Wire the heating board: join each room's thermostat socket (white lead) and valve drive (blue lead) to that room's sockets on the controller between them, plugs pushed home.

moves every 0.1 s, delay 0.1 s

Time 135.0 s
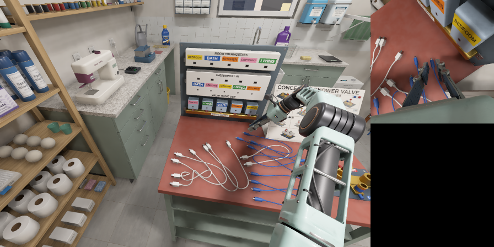C540 R595642416455585526550500587023e587560322

R500500500
hold
hold
R498509499500500499497
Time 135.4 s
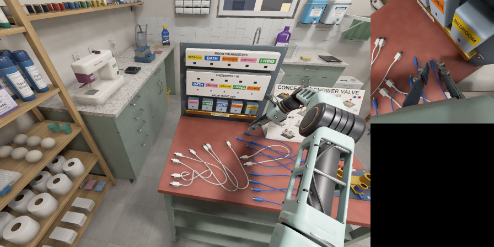C540 R595642416454585526550500587023e587560322

R497517498
R496520499
R497517501
R497515502
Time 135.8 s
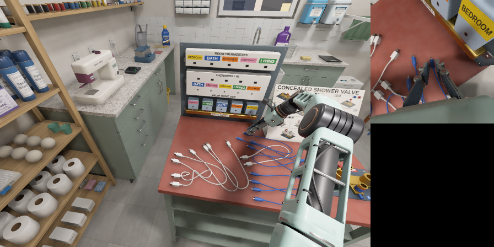C540 R593650415455585526550500587020e587562323

R497513502
R498508501
hold
hold
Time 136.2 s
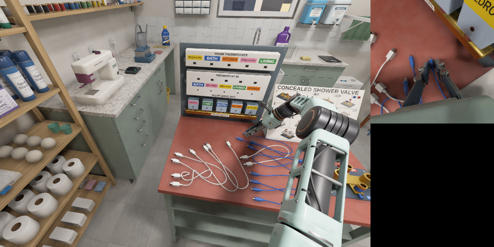C540 R593652416455585526550499587020e587563324

R499503500500500500490
R499503500500500500490
R499503500500500500490
R500502501500500500493
R500502501500500500493
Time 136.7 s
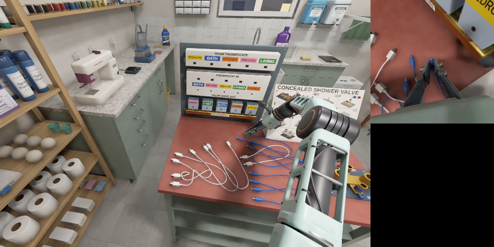C540 R593653416455585527550499587013e587563323

R500502501500500500493
hold
hold
R500485501e495491499
R497468501500502500500
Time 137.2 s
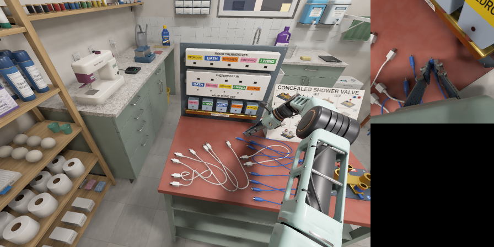C540 R593652416455585526550500587013e586562323

R480464504498509501500
R462471507496517502500
R452478509495524504500
R451480509495528505500
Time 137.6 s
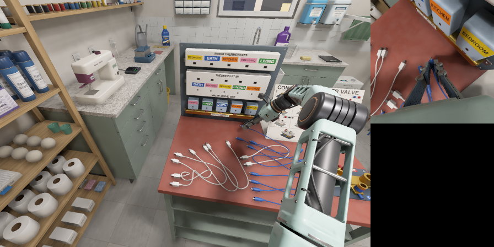C540 R578637418459585533569506572013e577545320

R453483509495529507500
R453483510495531509500
R454483509496531511500
R454483509498531512500
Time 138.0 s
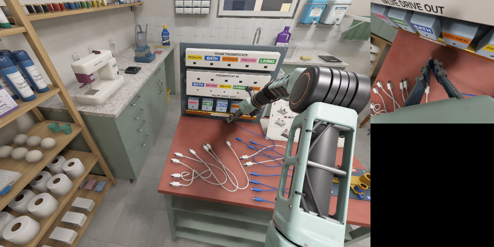C540 R558630422466583544592520533013e562532315

R453483510499530512500
R453484510499527512500e465485492
R457488512499522511500
R464496515500517509500
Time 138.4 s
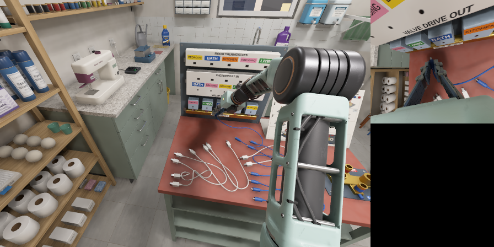C540 R540624426472579555593535498013e548525312

R481508517500510506500
R495516517
R502512511
hold
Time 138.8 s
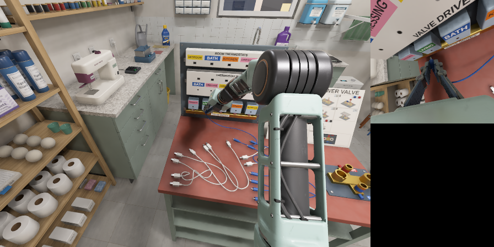C540 R533628433473577558590542486013e545529316

hold
hold
hold
hold
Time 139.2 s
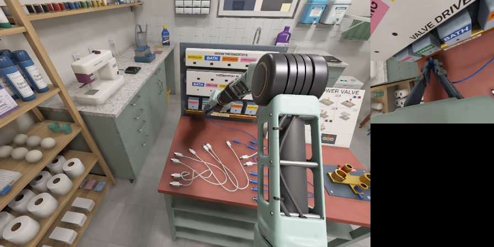C540 R533627433473577558590542486013e545529317

R502501503499501500500
R504502506499502500500
R503501507
R502500507
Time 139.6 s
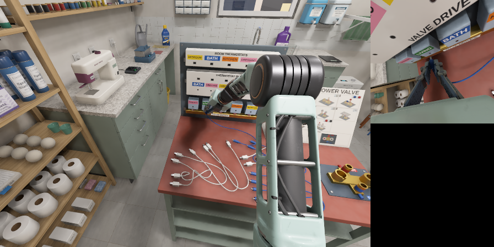C540 R534628435474577558589542484013e545531318

R501499508
R501500509
R501500506
hold
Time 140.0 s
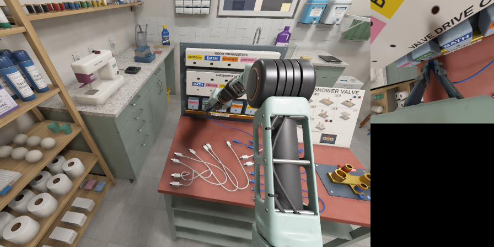C540 R534628438474578557589542484013e544533320

hold
R502500507
R502500511500500500500
R502500511
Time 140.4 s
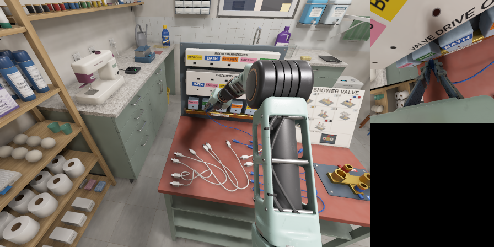C540 R534628439473578557589542484013e544535322

R502501509
R502501508501501500500
hold
hold
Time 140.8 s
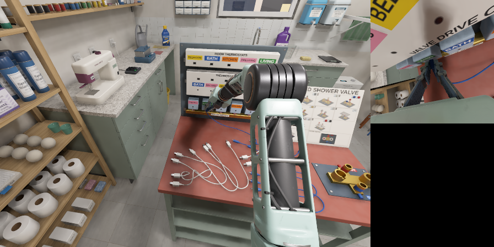C540 R535628440473579556589542484013e544535323

R501501507
R501501503
R500500500
R500500499
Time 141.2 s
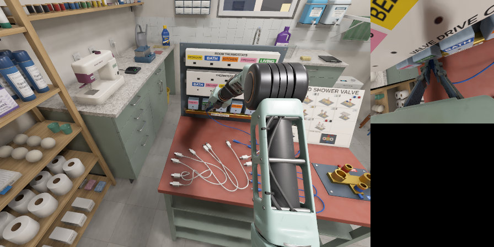C540 R535628440473578557589542484013e544534321

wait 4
R501500499
hold
hold
R501500499500500500510
hold
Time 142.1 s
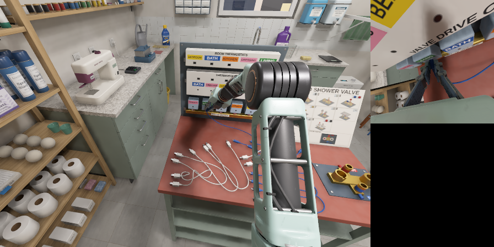C540 R535628439473578557589542484013e545534321

hold
hold
R502495495
R508487488
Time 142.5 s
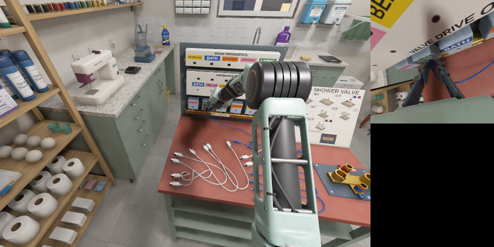C540 R535628439473578557589542484023e545533320

R518489479499495497500
R528501472499487493500
R535511469499481490500
R536513467498477488500
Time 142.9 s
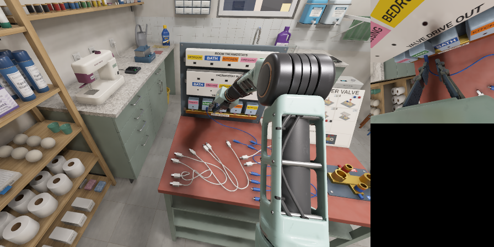C540 R544626429472580553593535496023e552528315

R533512466497475486500
R532513464497474486500
R531514465498474486500
R531514466498475486500e509498495
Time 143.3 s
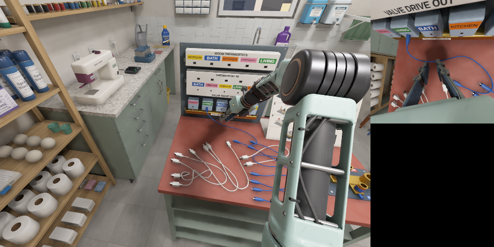C540 R559631414472587540594516531023e560527311

R529514467497477488500e506498496
R527513471498482490500
R522513478499487493500
R514514486499492495500
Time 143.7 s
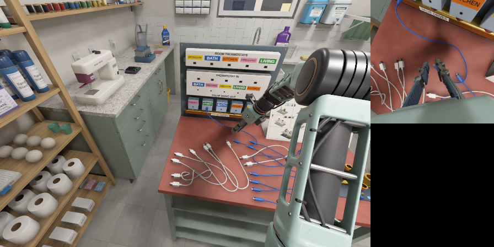C540 R572638399476593530580501560023e563526309

R506513493499496497500
hold
R501501499
hold
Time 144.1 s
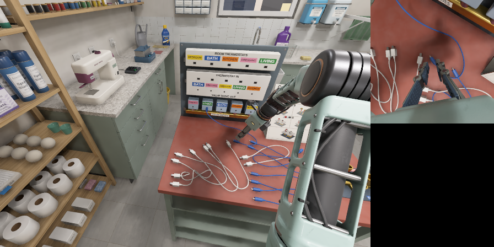C540 R574641398478593528578500563023e564527309

R500500500
R500502501501497502497
R501504502504492506500
R503506502506489508500
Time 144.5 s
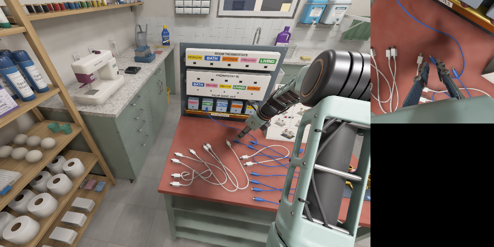C540 R574642398475593528575500566020e568528310

R503507502507487508500
R501507502507487509500
R502507502507488509500
R503506502507488509500
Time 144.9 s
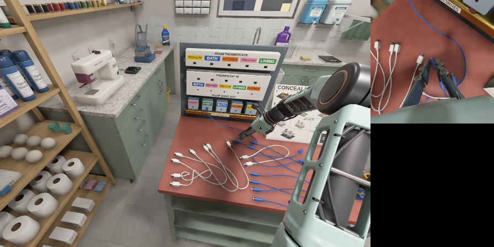C540 R575645399458585531562502579020e581536310

R503506502507487509500
R501509502506490506500
R498514502503496503500
R495515502
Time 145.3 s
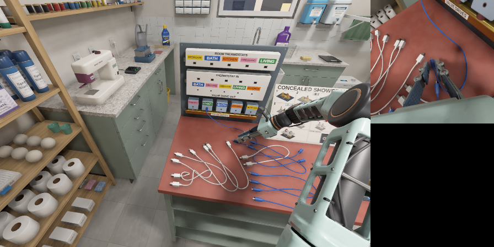C540 R575648400444577530548500588020e589545311

R496515502
R497510501
hold
R499504500
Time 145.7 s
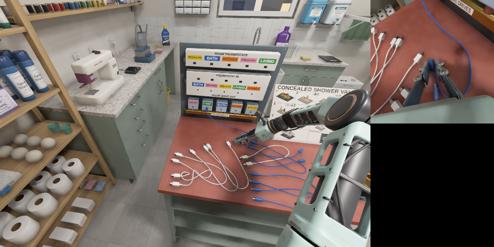C540 R574653401444577531548500588020e590547312

R499504500
hold
R499504500500500500490
R499504500500500500490
R499504500499500500491
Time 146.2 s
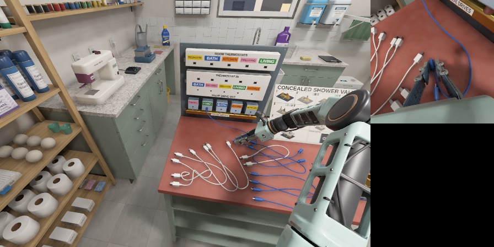C540 R574653400444577531548499588014e590547312

R500503501499500500493
R500503501499500500493
R500503500500500499493
hold
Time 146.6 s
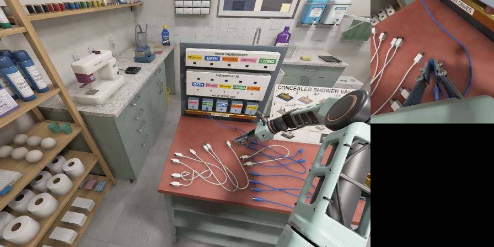C540 R574653400444577531548500588013e590547312

hold
R500503500499500500500
hold
hold
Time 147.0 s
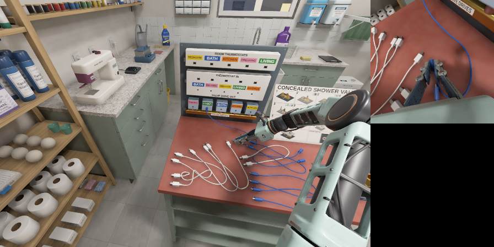C540 R574653400444577531548500588013e590547312

R500487500
R499470502499502500500
R498459509496509500500
R496458516493517501500
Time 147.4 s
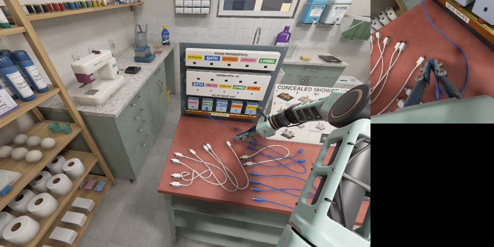C540 R574642402446578532553502585013e586540310

R496459519492524501500
R496460518492528502500
R496462515494530504500
R497462514495532506500
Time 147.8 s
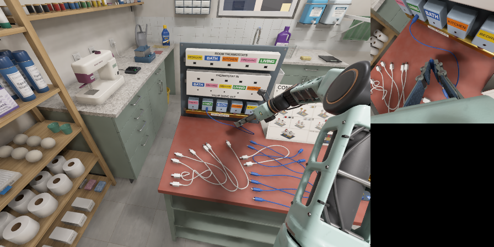C540 R572624409458580543582513556013e574528306

R498462513496532508500
R497463513498531509500
R498463515500530510500
R499464516501528511500
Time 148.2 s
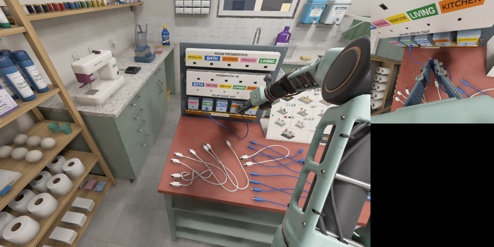C540 R571608415471577557596527512013e564519300

R500467520501524511500
R500474522502519510500
R502490521502512507500
R503505517502507504500
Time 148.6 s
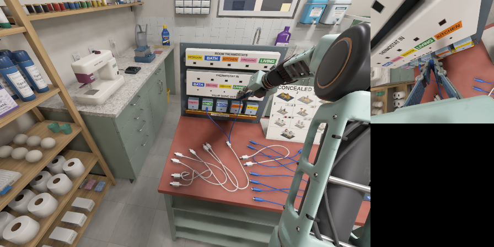C540 R571597424478572566590540486013e559518300

R502508510
hold
R500499499500500500500
hold
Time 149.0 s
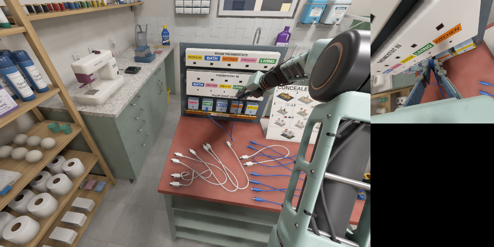C540 R572599427479571567589542484013e560519301

hold
hold
hold
R501500506
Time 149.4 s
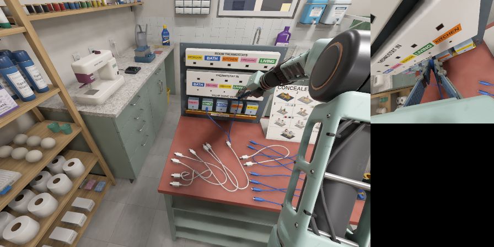C540 R572599427479571567589542484013e560519301

R502500512500501501500
R503501513
R502500511501500500500
R501499506
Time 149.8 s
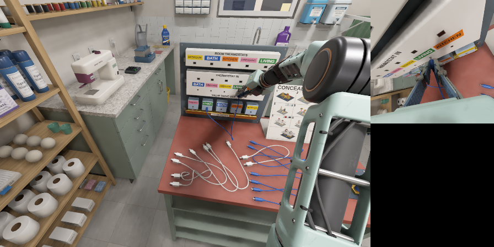C540 R573599431478571567589543483013e561522305

hold
hold
R501501507
R502501511500500500500
R502501511
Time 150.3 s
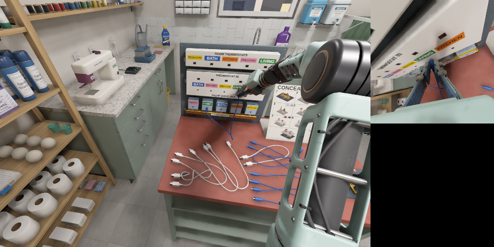C540 R573599433478571567589543483013e561524308

R501501509500500500500
hold
hold
hold
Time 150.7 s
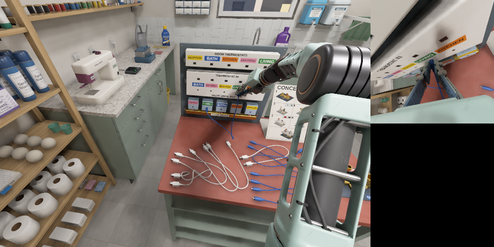C540 R573599434477572565589543484013e561525309

R501501508
R501501504
R500501500
R500500499
hold
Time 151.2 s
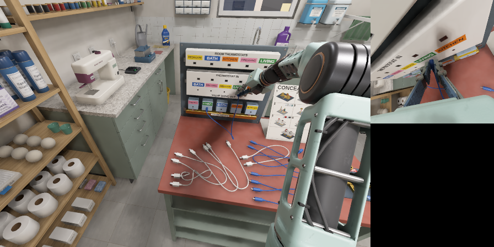C540 R573599433478571567589543484013e561523307

R500500500
hold
R500500500500500500510
hold
hold
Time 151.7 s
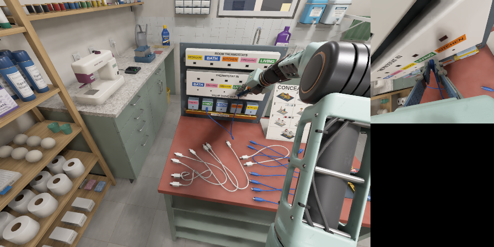C540 R573599433478571567589543484023e561523307

hold
R501498498
R504490490
R509482481499501500500
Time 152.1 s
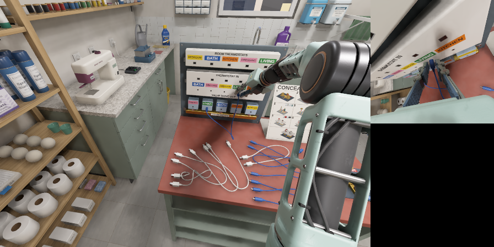C540 R574598431478571567589543483023e561522305

R521488472497505499500e492485482
R532502467495510497500
R539514468493513496500
R543520470492516494500
